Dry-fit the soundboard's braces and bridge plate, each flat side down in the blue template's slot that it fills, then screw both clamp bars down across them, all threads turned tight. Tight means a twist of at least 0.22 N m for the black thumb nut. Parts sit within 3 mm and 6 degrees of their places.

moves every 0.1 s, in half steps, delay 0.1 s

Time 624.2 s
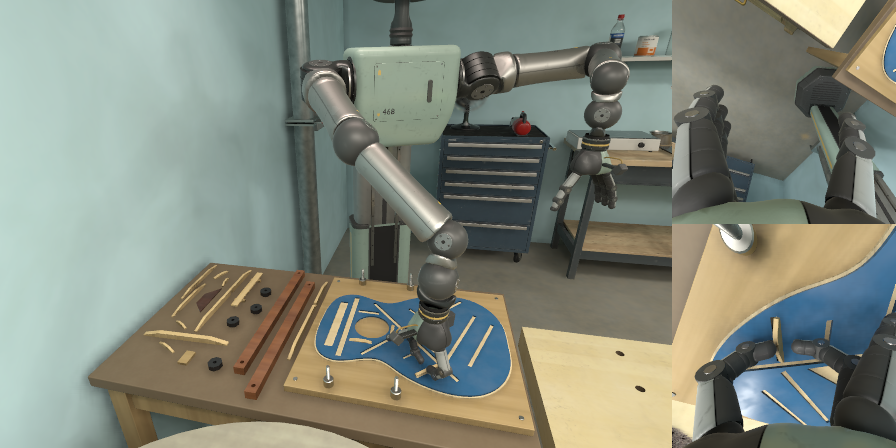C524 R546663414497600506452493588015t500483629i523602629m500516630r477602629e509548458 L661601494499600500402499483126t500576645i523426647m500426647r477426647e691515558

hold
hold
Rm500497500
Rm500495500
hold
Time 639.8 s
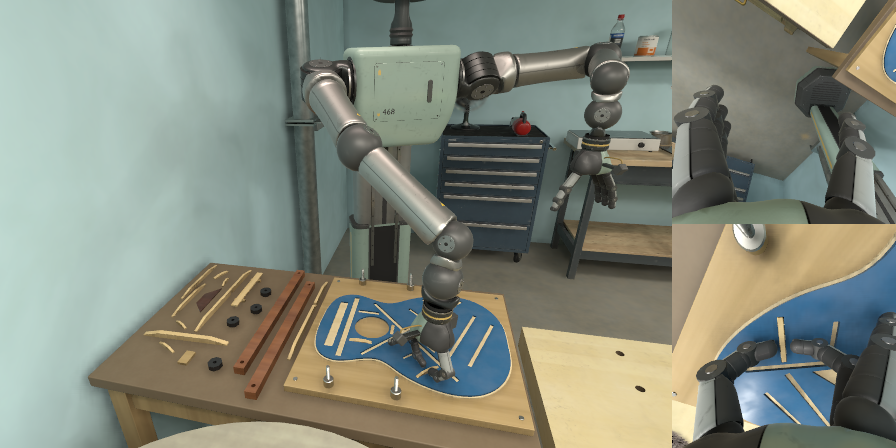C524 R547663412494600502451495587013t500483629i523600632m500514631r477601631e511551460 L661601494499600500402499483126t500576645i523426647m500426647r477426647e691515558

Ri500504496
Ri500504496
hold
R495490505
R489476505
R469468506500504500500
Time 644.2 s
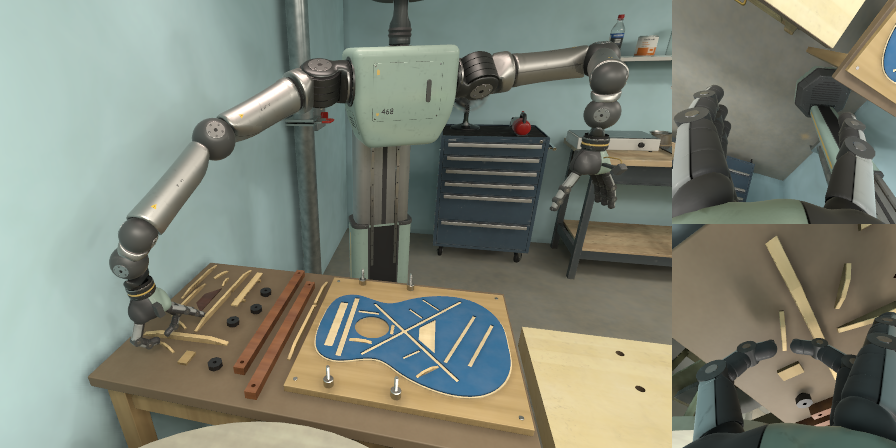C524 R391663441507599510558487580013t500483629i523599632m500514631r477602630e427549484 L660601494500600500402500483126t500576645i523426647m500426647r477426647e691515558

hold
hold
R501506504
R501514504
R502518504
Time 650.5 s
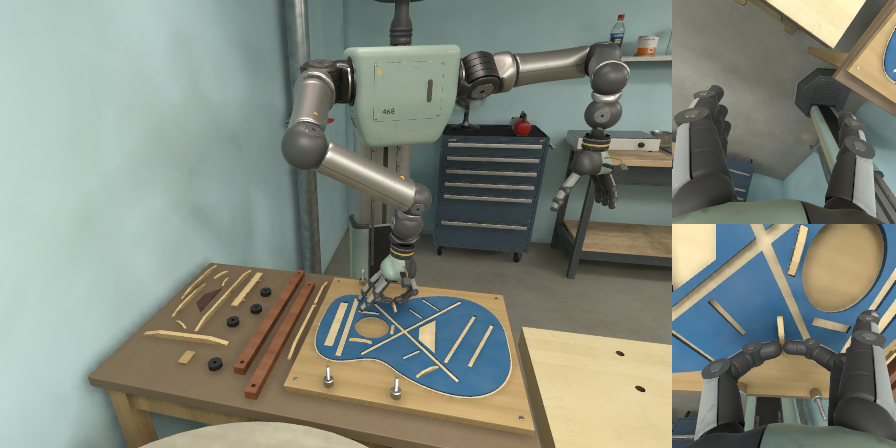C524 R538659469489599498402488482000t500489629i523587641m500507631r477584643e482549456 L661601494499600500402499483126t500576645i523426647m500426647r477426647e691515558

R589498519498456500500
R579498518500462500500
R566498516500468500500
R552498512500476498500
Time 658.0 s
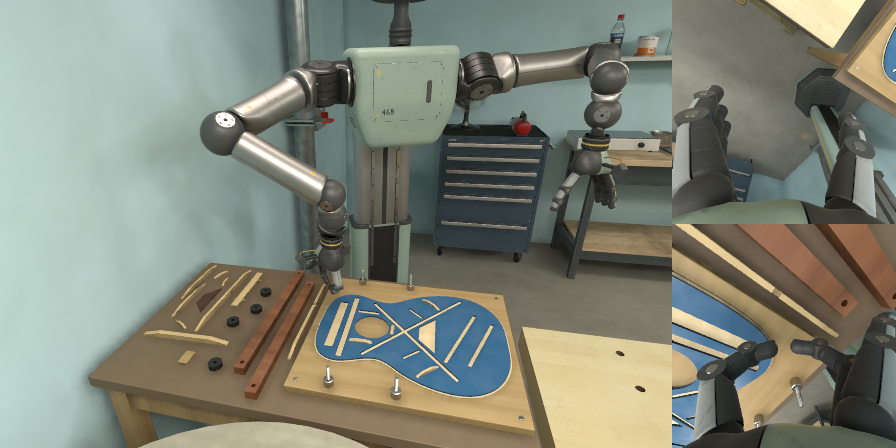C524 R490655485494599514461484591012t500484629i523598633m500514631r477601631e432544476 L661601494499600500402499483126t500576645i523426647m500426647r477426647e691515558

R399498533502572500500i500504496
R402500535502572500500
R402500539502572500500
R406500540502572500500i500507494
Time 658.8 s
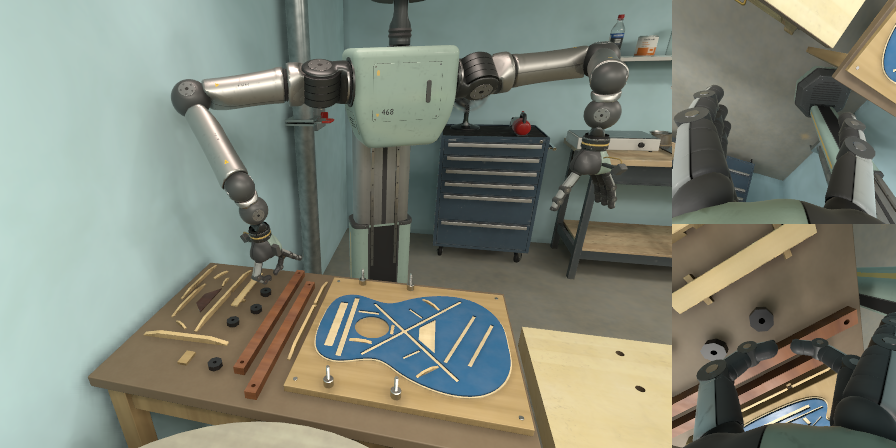C524 R448655500512598515562481576012t500484629i523603629m500514631r477601631e403528523 L660601494499600500402499483126t500576645i523426647m500426647r477426647e691515558

R407508544502572498500i500503497e493472575
R407512542500570498500i500504496e497478569
R412516537500566498500i500504496e500484546
R418518535500562498500i500504496e501482520
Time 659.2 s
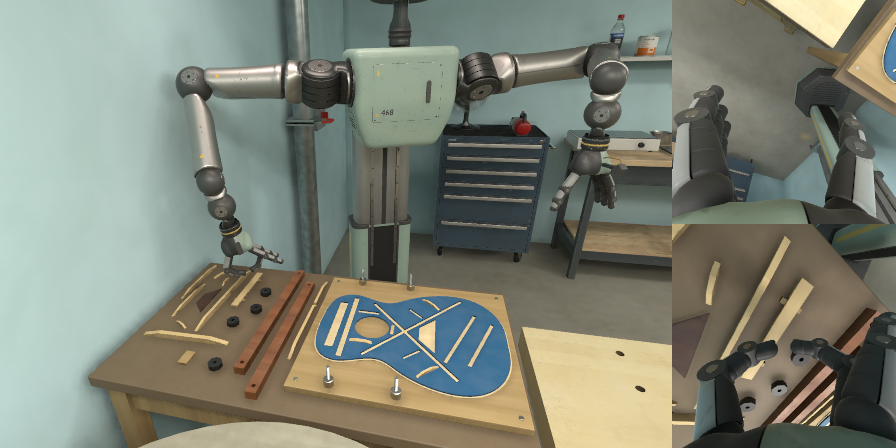C524 R428657508520598508592479534012t500484629i523599632m500514631r477601631e401522540 L660601494499600500402499483126t500576645i523426647m500426647r477426647e691515558

R429518527500554500500i500504496e500484500
R444516521500542500500i500504496e500488486
R458514515498530500500e500494482
R467510512498520500500e500498484
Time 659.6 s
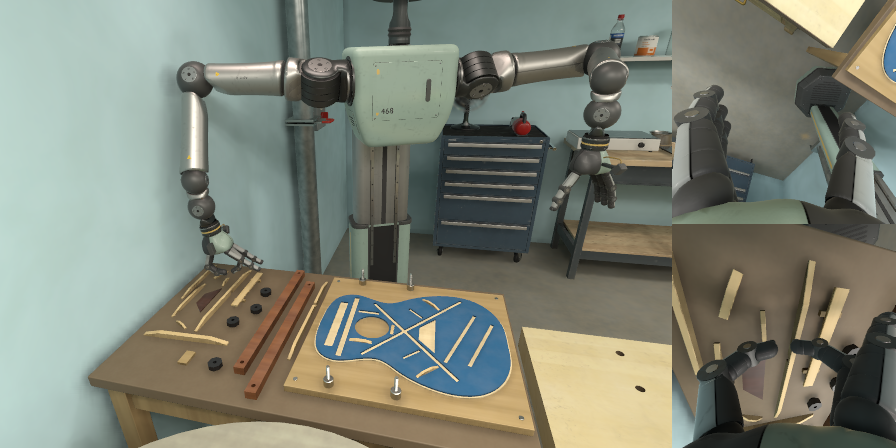C524 R413661514522597500597478495012t500484629i523599633m500514631r477601631e401519541 L660601494500600500402500483126t500576645i523426647m500426647r477426647e691514557

R483504506e500500488
Ri500504496
hold
hold
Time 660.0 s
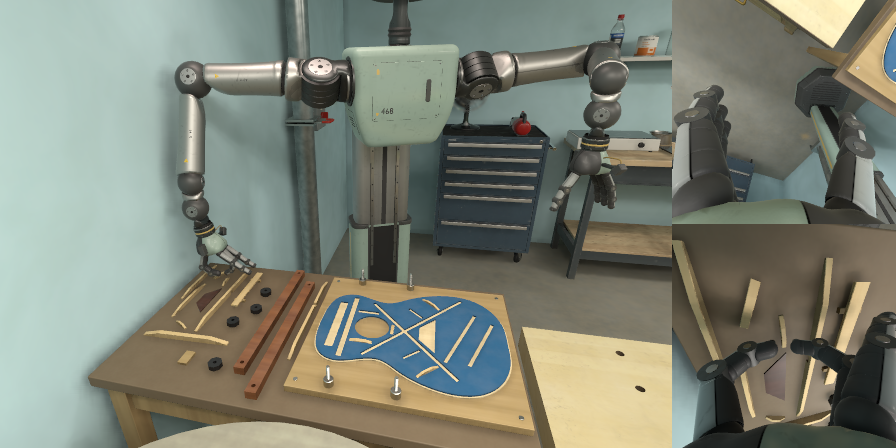C524 R408663515522597497596477486012t500484629i523598633m500514631r477601631e401519538 L660601494500600500402500483126t500576645i523426647m500426647r477426647e691514557

hold
Ri500504496
R502500502
R504500501
hold
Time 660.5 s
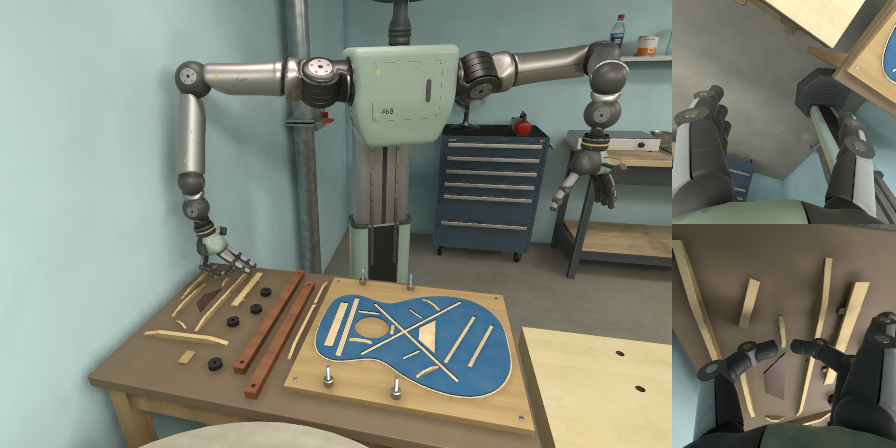C524 R409663515522597497596477487012t500484629i523598633m500514631r477601631e401519538 L660601494500600500402500483126t500576645i523426647m500426647r477426647e691514557

R502498502i500504496
hold
Ri500506494
R500502502
R500510502
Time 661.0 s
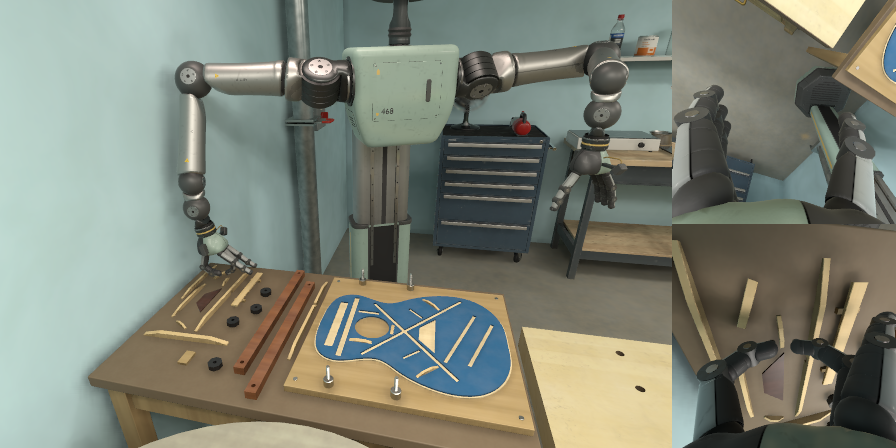C524 R409663515522597497597477487012t500484629i523598633m500514631r477601631e401519538 L660601494500600500402500483126t500576645i523426647m500426647r477426647e691514557

R500516502i500504496
R502518502e503514473
R502518500500500498500i500504496e501510474
R502514502i500504496e503514477
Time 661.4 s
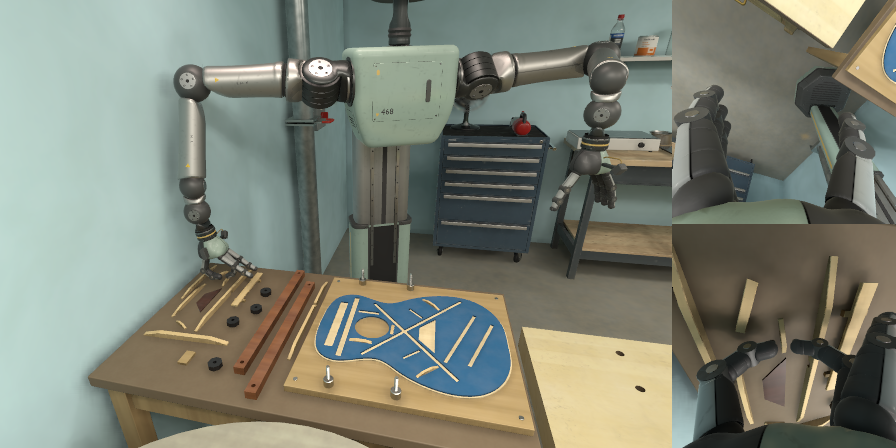C524 R409667515523597497596477486012t500484629i523599633m500514631r477601631e402521535 L660601494500600500402500483126t500576645i523426647m500426647r477426647e691515557

R500508500i500504496
R501504504
hold
hold
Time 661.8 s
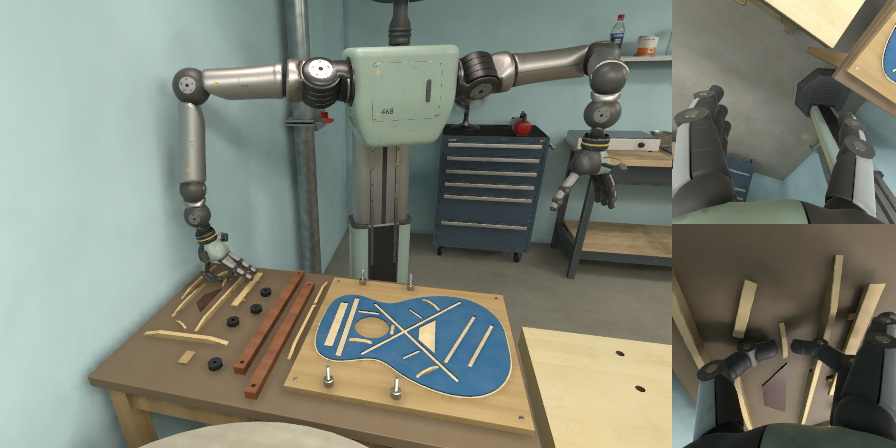C524 R409669515523597497596476486012t500484629i523598633m500514631r477601631e402523531 L660601494500600500402500483126t500576645i523426647m500426647r477426647e691514557

Ri500504496
Rt500503500m500496500r500502498
Rt500505500m500495500
Rm500495500
Rt500504500m500495500r500502498
Rt500504500m500495500
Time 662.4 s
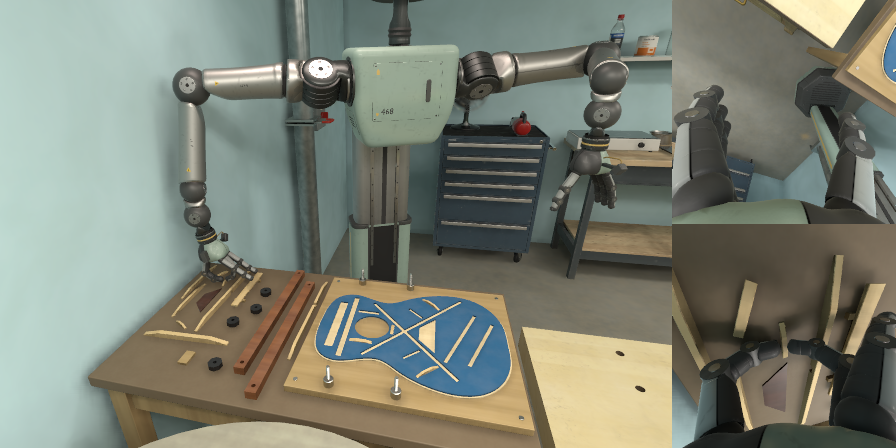C524 R409669515523597497596477486005t500488629i523598633m500511631r477601631e402523531 L660601494500600500402500483126t500576645i523426647m500426647r477426647e691514557

Rm500495500
Rt500499500m500499500
Rt500501498i500504497m500496497r500501499
Rt500502498i500500499m500494496r500498502
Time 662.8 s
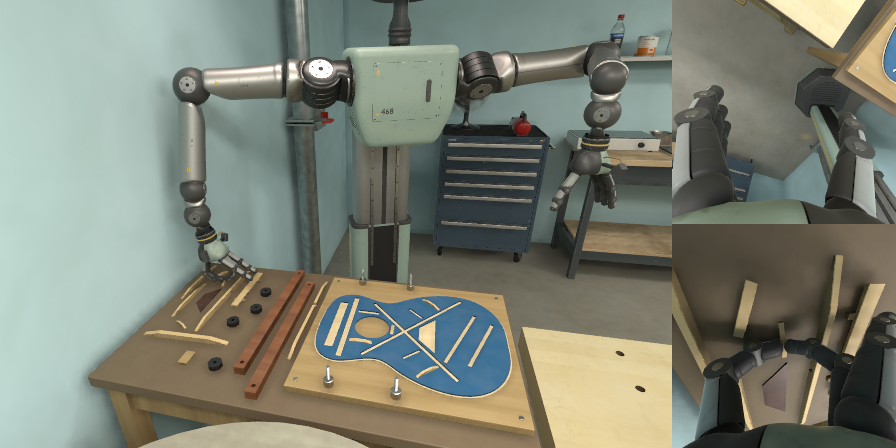C524 R409668515523597497596477486001t500490629i523598633m500508632r477600631e402523532 L660601494500600500402500483126t500576645i523426647m500426647r477426647e691514557

Ri500497502m500495497r500495504
Rt500503498i500494505r500495504
Ri500494505r500495504
Ri500493505r500495503
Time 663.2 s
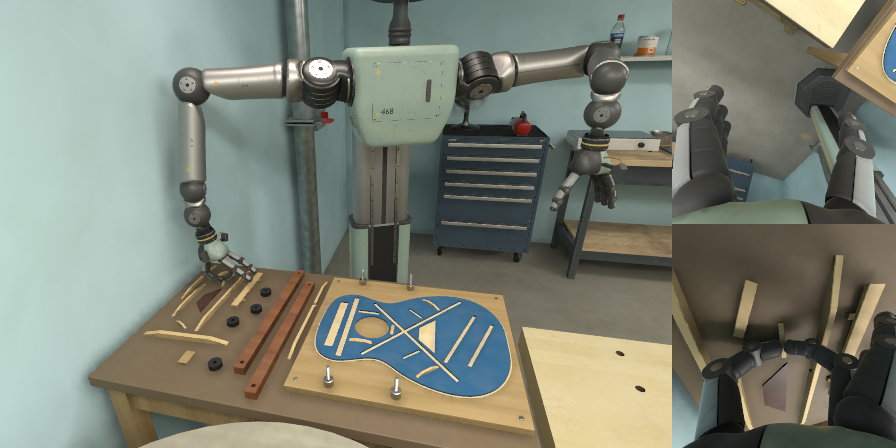C524 R409668515523597497596477486000t500489629i523597634m500507630r477596635e402523532 L660601494500600500402500483126t500576645i523426647m500426647r477426647e691514557

Ri500495503r500496503
Ri500497502
R502492502i500496503r500496503
R508478499i500495503r500498501
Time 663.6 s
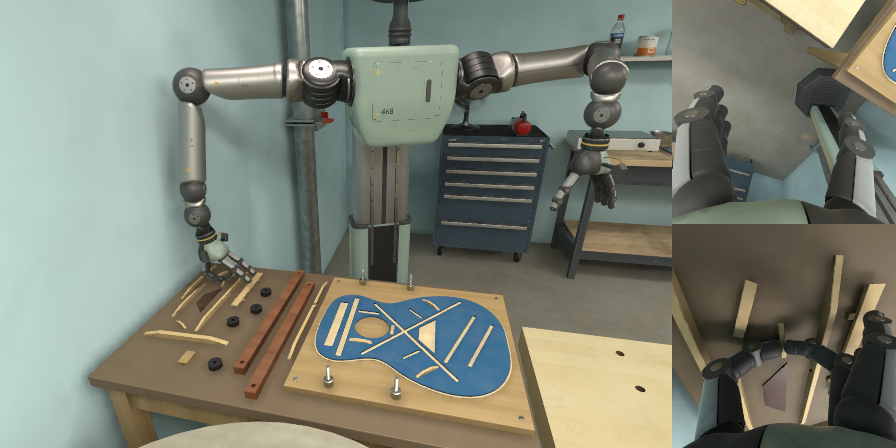C524 R409668515523597497596477486000t500489629i523590639m500507631r477592638e402522532 L660601494500600500402500483126t500576645i523426647m500426647r477426647e691514557

R523466493500498502500i500497502r500500499
R545458486500494502500i500500499r500502499
R567462475500490502500i500499500r500498501
R585478469500488502500r500495503
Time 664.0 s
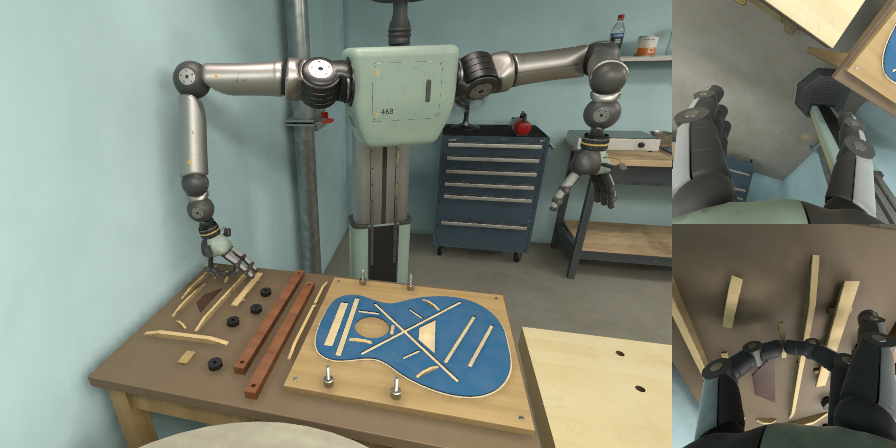C524 R416661513522597498597478489000t500489629i523586641m500507631r477591639e402517537 L660601494500600500402500483126t500576645i523426647m500426647r477426647e691514557

R594492464500486502500i500496502r500497502
R598496461500484502500r500497501
R594498462500484502500
R594500464500486502500
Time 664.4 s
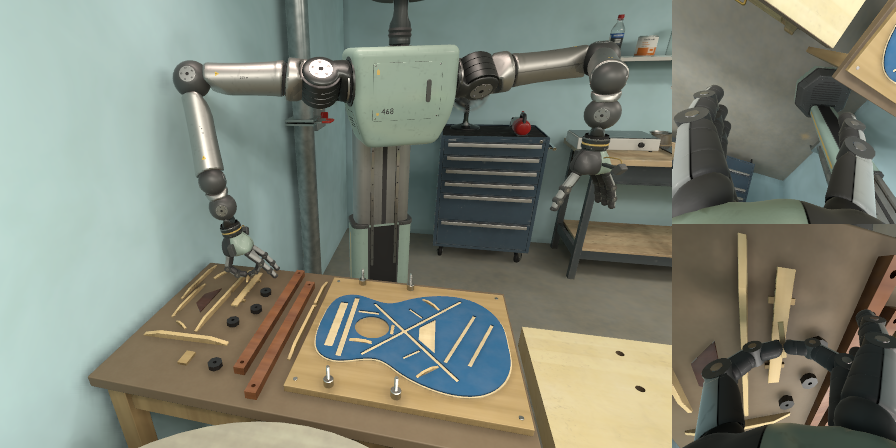C524 R433659506521598500598479498000t500489629i523584642m500507631r477587641e402519533 L660601494500600500402500483126t500576645i523426647m500426647r477426647e691514557

R596500466500486502500r500497502
R598498463500484502500
R596498464500484502500
R594498464500486502500
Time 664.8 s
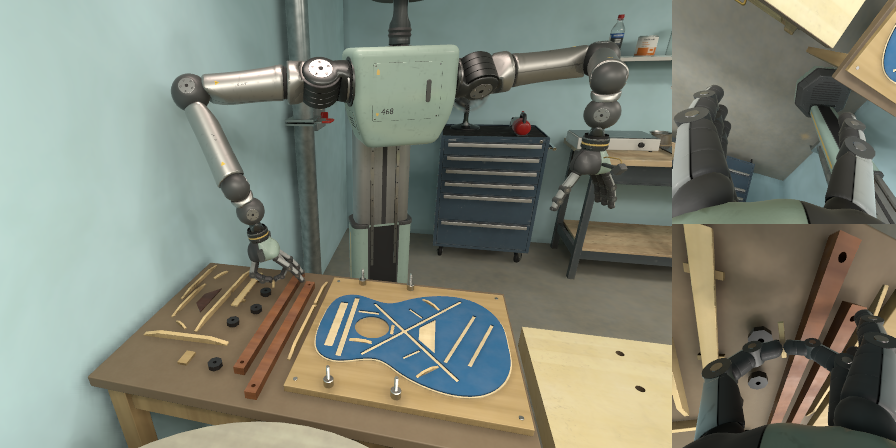C524 R454659498519598502598481510000t500489629i523583643m500507631r477584642e403528523 L660601494500600500402500483126t500576645i523426647m500426647r477426647e691515558

R596498464500486502500
R596500464498486502500e534550421
R596500462498484500500
R594498464500484502500
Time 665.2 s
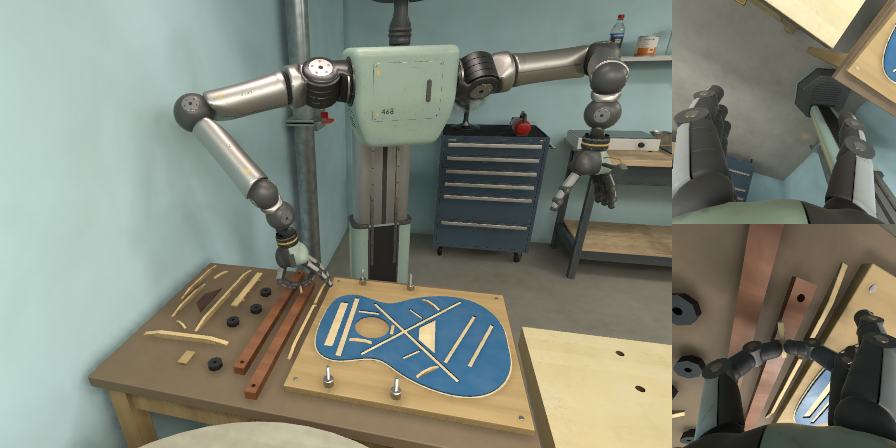C524 R475659490517598504596482520000t500489629i523583643m500507631r477582643e409539508 L660601494500600500402500483126t500576645i523426647m500426647r477426647e691514558

R596498466500486502500
R594500464498486502500
R592500464498486502500
R594498466500484502500e583532419
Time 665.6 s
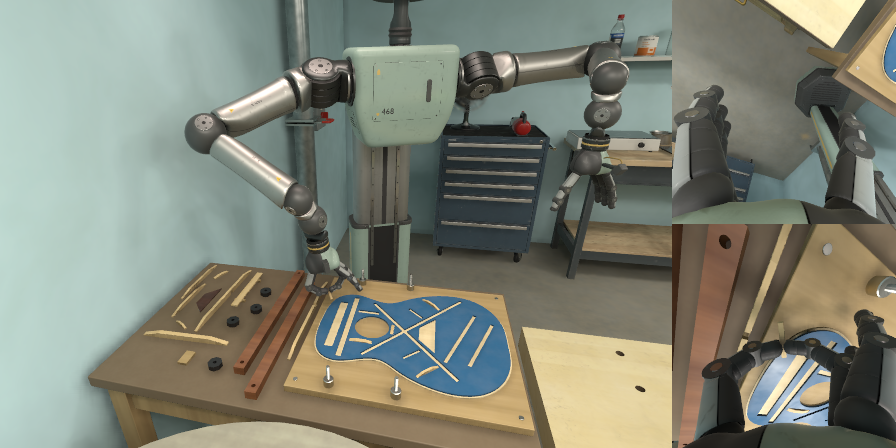C524 R495659482516599505594484531000t500489629i523583643m500507631r477582643e421549491 L661601494500600500402500483126t500576645i523426647m500426647r477426647e691515558

R594498464500484502500e589526422
R594498464498486502500e592522430
R594500464498486502500
R594500464498484502500
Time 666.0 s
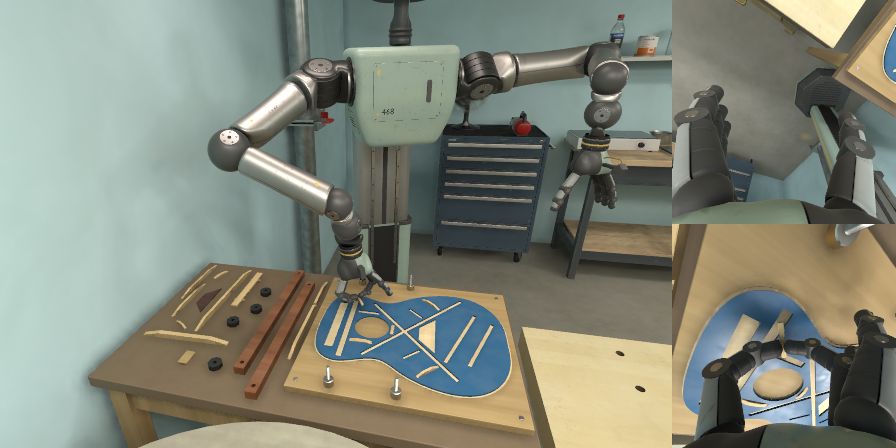C524 R516659474514599506590485541000t500489629i523583643m500507631r477582643e439555475 L661601494500600500402499483126t500576645i523426647m500426647r477426647e691515558

R591498466498486500500
R583498469498488500500
R571498475500488502500
R560498478500490502500
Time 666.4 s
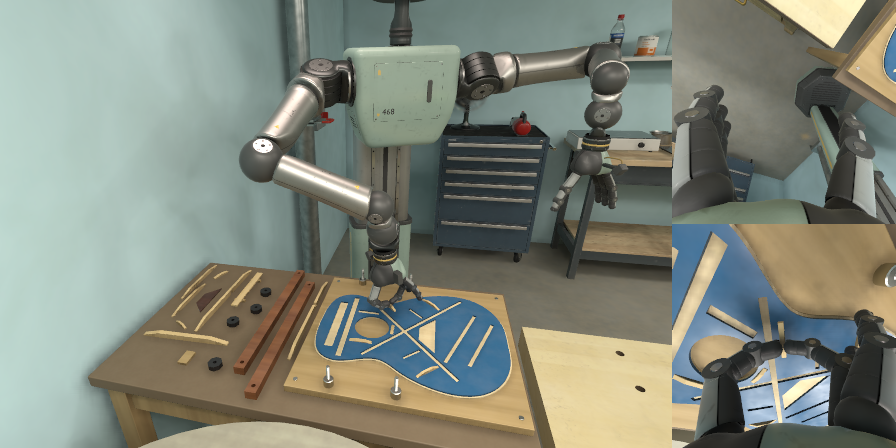C524 R536659466512599507585486551000t500489629i523583643m500507631r477582643e459559465 L661601494499600500402499483126t500576645i523426647m500426647r477426647e691515558

R546498482498492500500
R534500486
R521500491
hold
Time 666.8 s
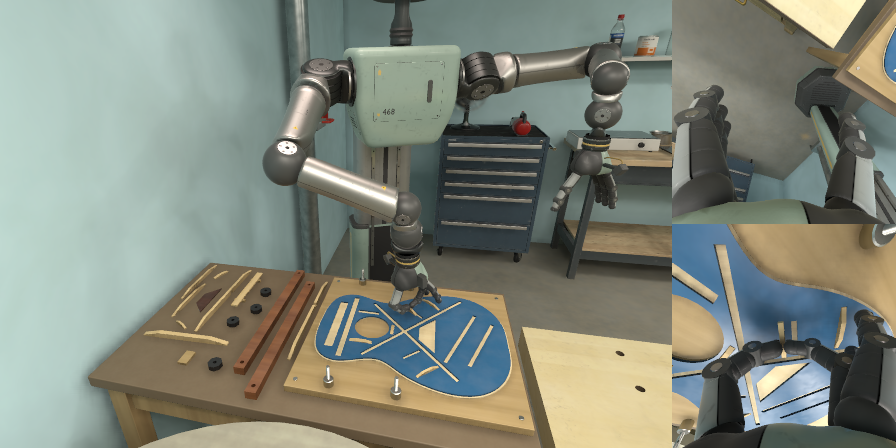C524 R547659462510599507582487556000t500489629i523583643m500507631r477582643e471559462 L661601494499600500402499483126t500576645i523426647m500426647r477426647e691515558

hold
hold
hold
R498498502500498500500
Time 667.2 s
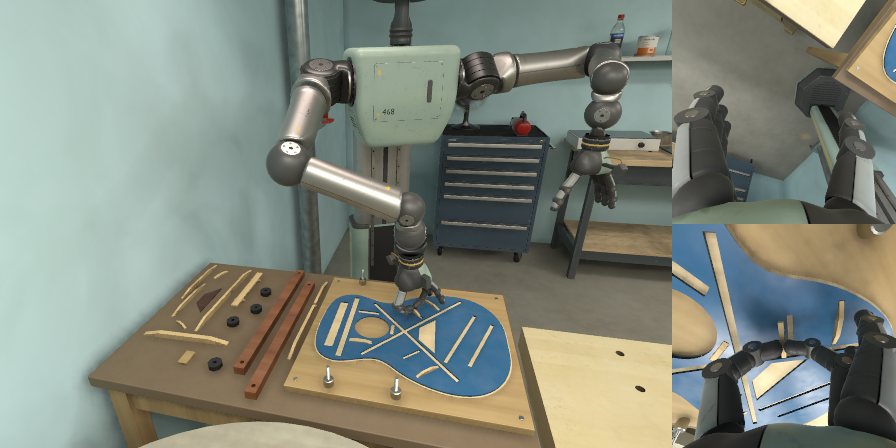C524 R548659461510599507582487556000t500489629i523583643m500507631r477582643e472560462 L661601494499600500402499483126t500576645i523426647m500426647r477426647e691515558

R496500502
R494500503
hold
hold
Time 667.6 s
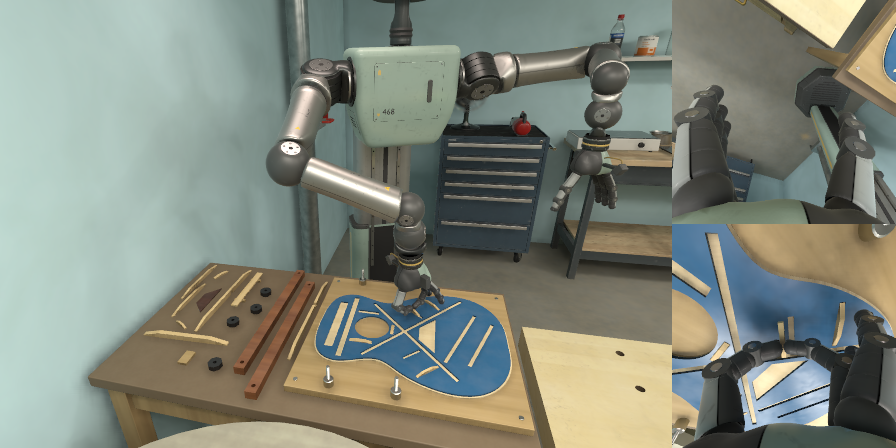C524 R548659462510599507581488557000t500489629i523583643m500507631r477582643e472560462 L661601494499600500402499483126t500576645i523426647m500426647r477426647e691515558

hold
R502500504498500498500
R507502507496500499500
R507504509494500499500
R507504509
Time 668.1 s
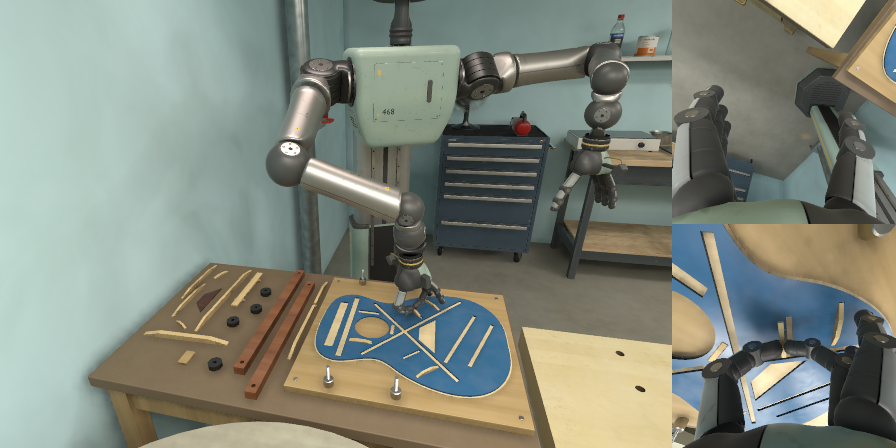C524 R548660462511599506581488557000t500489629i523583643m500507631r477582643e472560462 L661601494499600500402499483126t500576645i523426647m500426647r477426647e691515558

R507504507
R504506503498500500500
hold
hold
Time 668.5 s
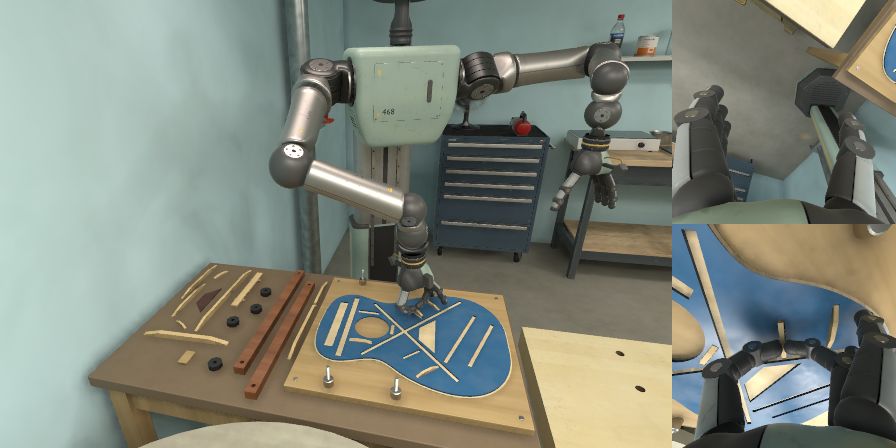C524 R550661463511599504581489557000t500489629i523583643m500507631r477582643e474561462 L661601494499600500402499483126t500576645i523426647m500426647r477426647e691515558

hold
hold
R498502500
R498504500
R498502502498502498500
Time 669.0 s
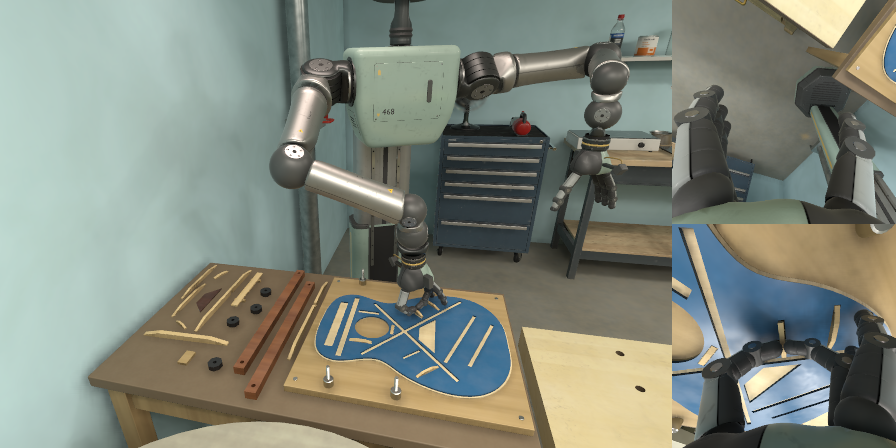C524 R550662463511599503581489557000t500489629i523583643m500507631r477582643e474562462 L661601494499600500402499483126t500576645i523426647m500426647r477426647e691515558

R497500504496502497500
hold
R497500504500498500500
R498502500506498503500
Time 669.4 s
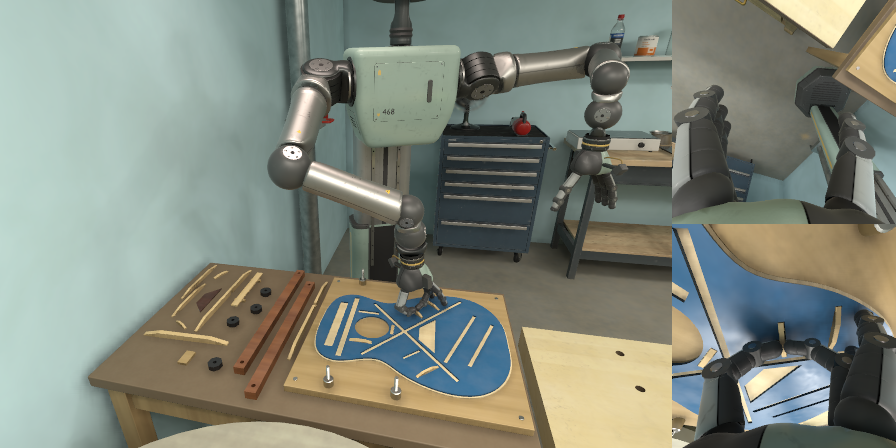C524 R550662463512599501582489557000t500489629i523583643m500507631r477582643e473562463 L661601494499600500402499483126t500576645i523426647m500426647r477426647e691515558

R498502500511500507500
hold
R498500502502500502500
hold
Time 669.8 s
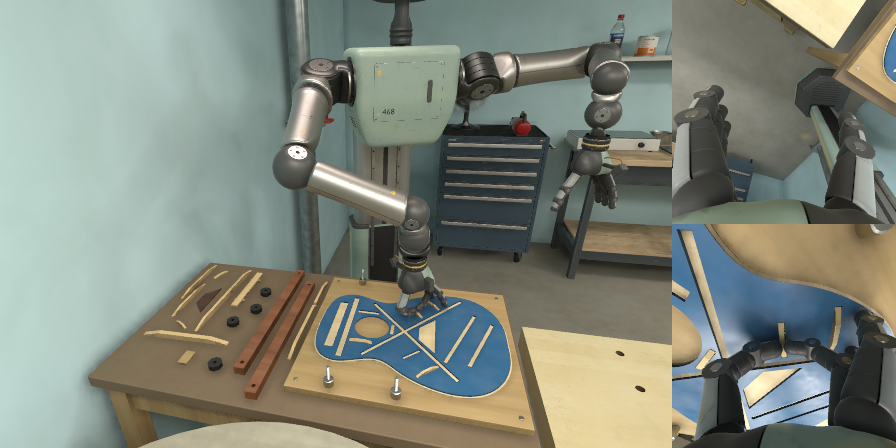C524 R550663463509599507582489556000t500489629i523583643m500507631r477582643e475562462 L661601494499600500402499483126t500576645i523426647m500426647r477426647e691515558

hold
Rt500502499m500496498r500500499
Rt500501500m500499500r500500499
Rt500499500m500501500r500500501
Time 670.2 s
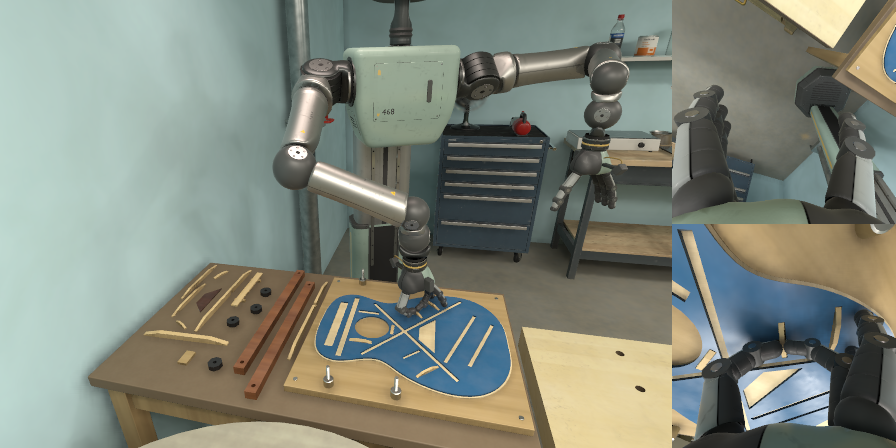C524 R550663463509599507582489556000t500489629i523583643m500507631r477583643e476562462 L661601494499600500402499483126t500576645i523426647m500426647r477426647e691515558

Rr500501500
Rt500498500m500502500r500499501
Rt500498500m500502500r500500499
Rt500496500m500504500r500500499
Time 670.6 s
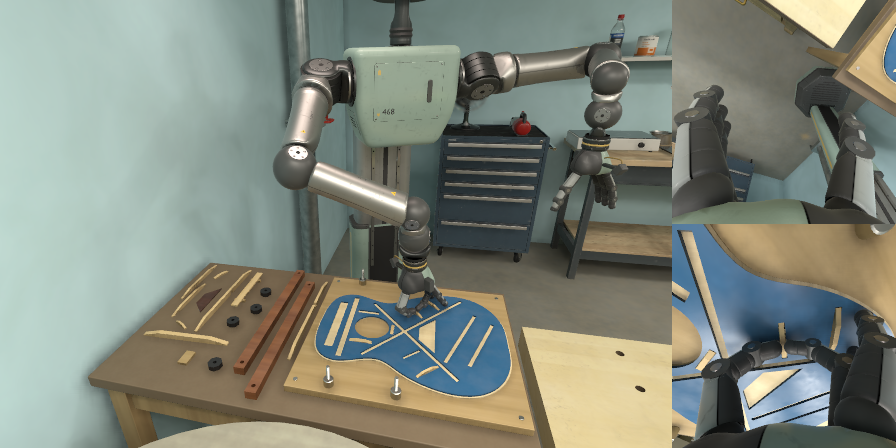C524 R550663463509599507582489556002t500488629i523583643m500508631r477583643e476562462 L661601494499600500402499483126t500576645i523426647m500426647r477426647e691515558

Rt500496500m500504500r500501499
Rt500497500
Rm500502500
Rr500501498
Rr500502498
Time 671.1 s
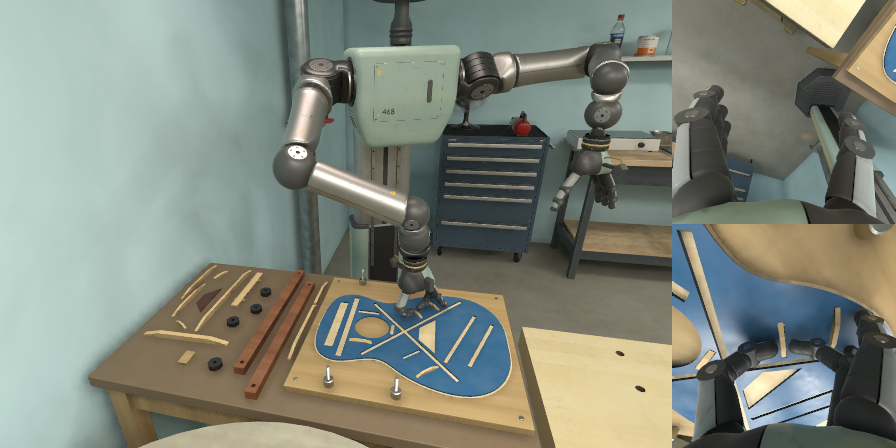C524 R550663463509599507582488556010t500484629i523583643m500513631r477582644e475562462 L661601494499600500402499483126t500576645i523426647m500426647r477426647e691515558

Rr500502497
hold
Rr500501497
R498498502r500500497
Rr500499500
